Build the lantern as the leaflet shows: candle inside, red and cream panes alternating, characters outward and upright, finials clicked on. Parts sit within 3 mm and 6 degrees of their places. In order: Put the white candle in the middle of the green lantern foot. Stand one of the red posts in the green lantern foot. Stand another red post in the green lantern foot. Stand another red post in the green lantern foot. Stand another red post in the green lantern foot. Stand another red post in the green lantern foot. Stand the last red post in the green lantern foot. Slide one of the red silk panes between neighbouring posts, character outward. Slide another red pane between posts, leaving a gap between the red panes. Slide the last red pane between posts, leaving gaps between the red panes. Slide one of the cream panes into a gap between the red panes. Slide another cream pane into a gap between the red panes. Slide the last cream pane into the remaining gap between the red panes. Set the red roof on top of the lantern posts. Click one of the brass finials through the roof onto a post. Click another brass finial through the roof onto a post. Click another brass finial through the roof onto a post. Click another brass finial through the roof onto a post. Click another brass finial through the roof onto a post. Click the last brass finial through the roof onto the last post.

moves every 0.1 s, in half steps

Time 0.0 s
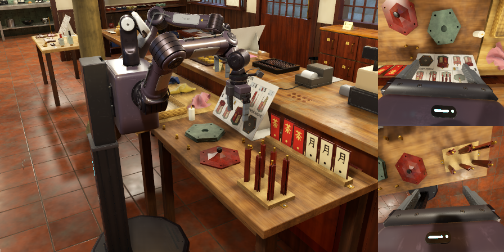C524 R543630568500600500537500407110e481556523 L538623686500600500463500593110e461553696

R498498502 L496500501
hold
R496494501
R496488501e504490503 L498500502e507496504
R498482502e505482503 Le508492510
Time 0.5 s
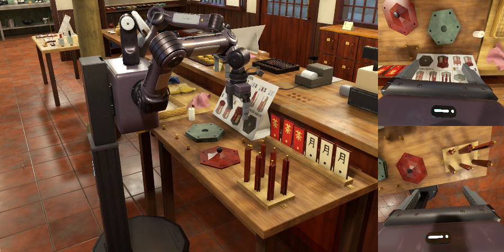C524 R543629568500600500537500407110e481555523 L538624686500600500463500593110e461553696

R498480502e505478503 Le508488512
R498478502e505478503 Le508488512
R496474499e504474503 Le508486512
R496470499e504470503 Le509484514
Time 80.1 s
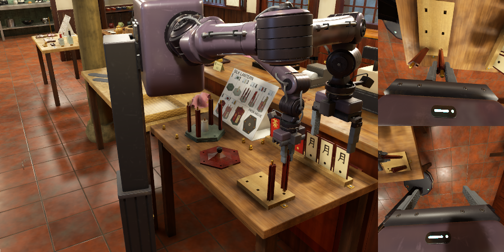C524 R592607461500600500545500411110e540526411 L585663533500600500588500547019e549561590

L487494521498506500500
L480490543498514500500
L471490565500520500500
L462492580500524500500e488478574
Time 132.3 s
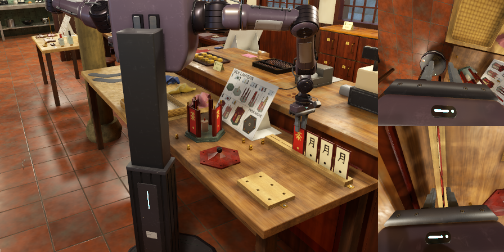C524 R621671613500600500412500453022e599544568 L412606700501600500582500557036e357526653

hold
hold
hold
R497496499
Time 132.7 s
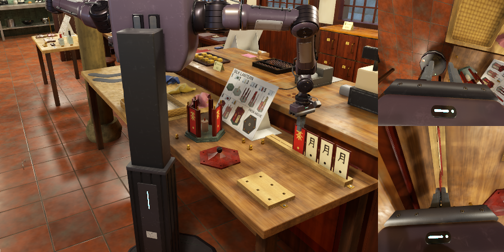C524 R621671614500600500412500453002e599544568 L412606701501600500582500557036e357526653

R497484499
R499470498
R499464498
R498468496
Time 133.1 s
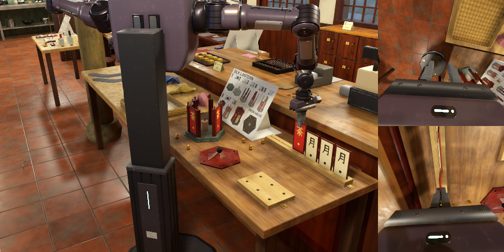C524 R621665614500600500412500453002e599543564 L412606700501600500582500557036e357526653

R499480498
hold
hold
hold
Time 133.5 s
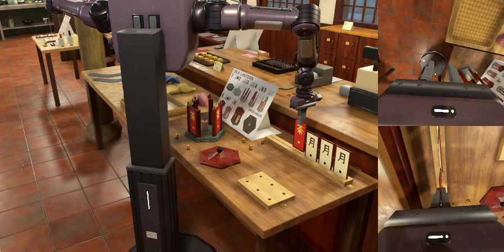C524 R621663614500600500412500453002e599543563 L412606701501600500582500557036e357526653

R483490511500510500500
R465478524500518500500
R451468535500524500500
R439462543500530500500
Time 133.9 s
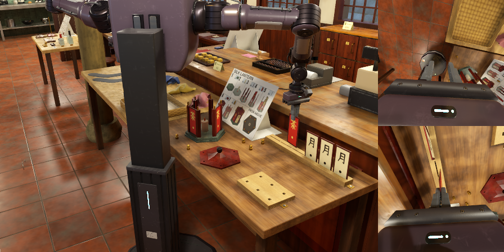C524 R613658620500600500406500467002e599542563 L412606700501600500582500557036e357526653

R433460549500534500500
R432460551500536500500
R432458551500536500500
R432458551498536501500
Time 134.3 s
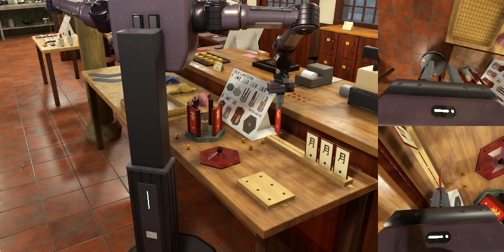C524 R599650630500600500400500491002e599542567 L412606701501600500582500557036e357526653

R433458550498536501500
R432458551500536500500
R432460551500536500500
R432462551500536500500
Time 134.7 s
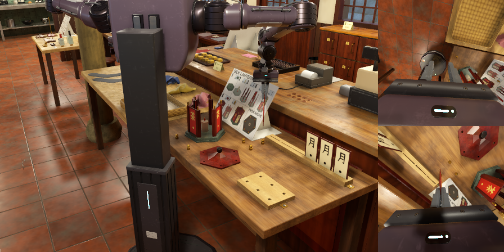C524 R583640644500600500402500522002e600542577 L412606701501600500582500557036e357526653

R432464551500536500500
R433464550500536500500
R433464550500536500500
R433466550501536502500e486488576
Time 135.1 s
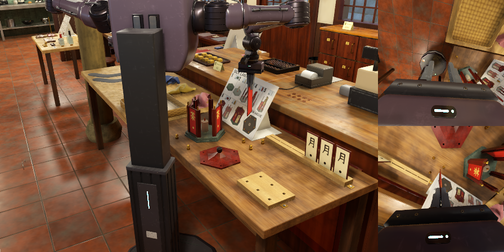C524 R568632656500600500412500548002e599541591 L412606701501600500582500557036e357526653

R431466550501536502500e479472579 Le504494505
R431466550500536500500e473456582
R432466551500536500500e466448581
R433466550500536500500e458450578
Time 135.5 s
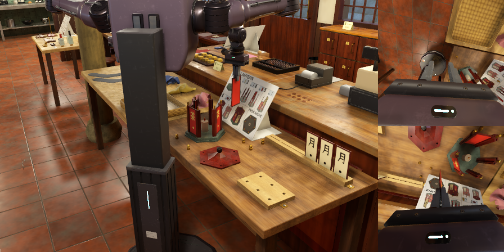C524 R554626666500600500426500568002e593532609 L412606701501600500582500557036e357526653

R435468550500536500500e454462574
R433470550501536502500e451468568
R433478550501536502500e448478566
R435486550500536500500
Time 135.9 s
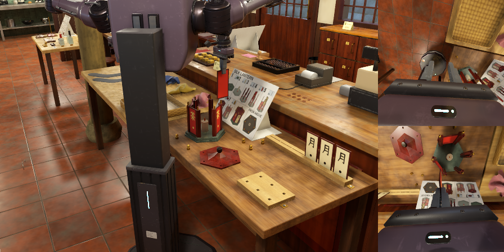C524 R537620680499600499451500587002e582525624 L412606701501600500582500557036e357526653

R435492550500536500500e441496562
R435496550501534502500e437490558
R434500548503534501500e435500554
R438500546502534499500
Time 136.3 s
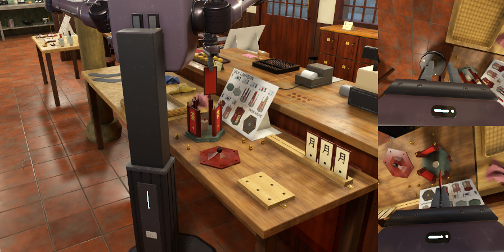C524 R522619691499600500476500597002e569524636 L412606701501600500582500557036e357526653

R446502540500530500500
R458504532501524502500
R474514519503516501500
R490520507
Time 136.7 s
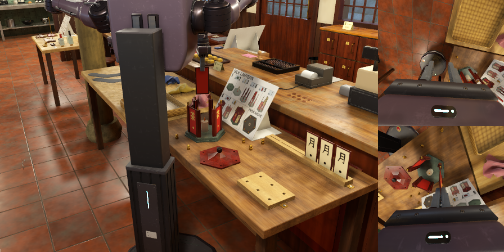C524 R514622698499600500492500600002e560527643 L411606701501600500582500557036e357526653

R497514499500502500500
hold
hold
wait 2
R503498496
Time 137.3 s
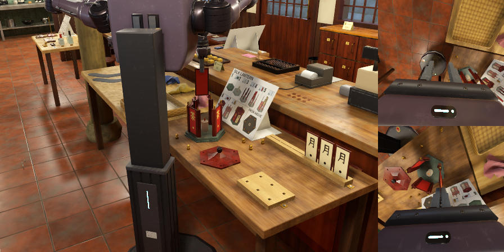C524 R514623698499600500492500600002e559528644 L411606701501600500582499557036e357526653

R506500495
hold
hold
hold
R503502496
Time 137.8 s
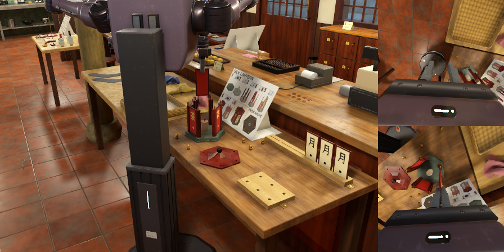C524 R514623698499600500492500600002e559528644 L412606701501600500582500557036e357526653

R505506497
R505516497
R503526496
R500524496
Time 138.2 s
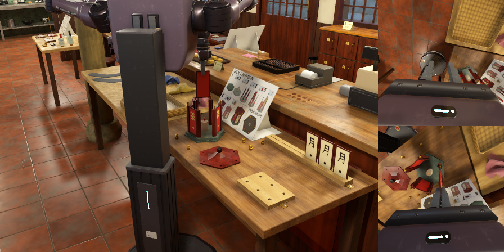C524 R515626698499600500493500600002e559531644 L412606701501600500582500557036e357526653

R501520497
R501524497
R503534496
R503550496
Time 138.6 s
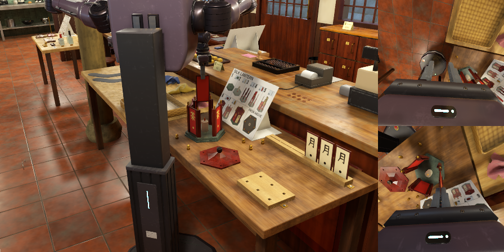C524 R515633698499600500492500600002e558534645 L412606701501600500582500557036e357526653

R501566497
R501578497e477542511
R503584496
R501580497
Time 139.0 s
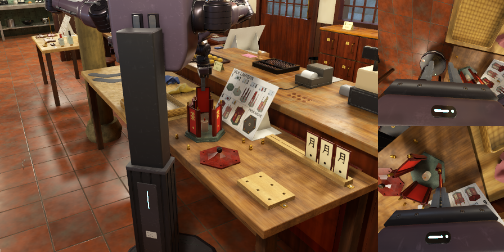C524 R515648698499600500492500600002e554543647 L412606701501600500582499557036e357525653

R500574496
R502558495
R503542496
R501526497
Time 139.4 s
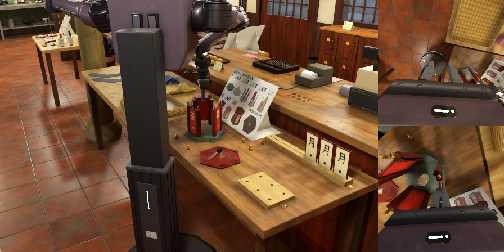C524 R515663698499600500492500600002e550552647 L412606701501600500582500557036e357526653

R501514497
R503506496
hold
hold
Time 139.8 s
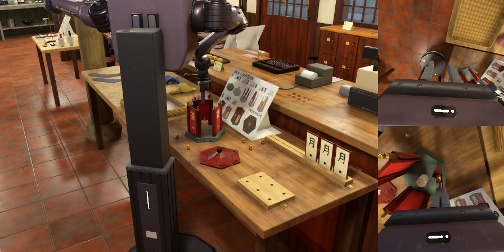C524 R515666698499600500492500600002e549554647 L411606701501600500582499557036e357526653

R503502496
R503502496500500500524
hold
hold
hold
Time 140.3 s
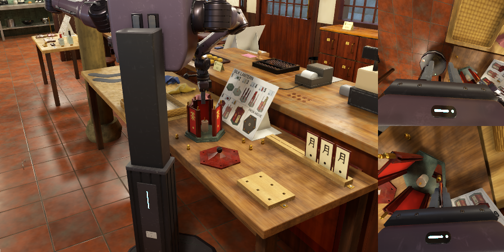C524 R515666698500600500492500600014e549554647 L412606701501600500582500557036e357525653

hold
hold
R500494496
R500474496
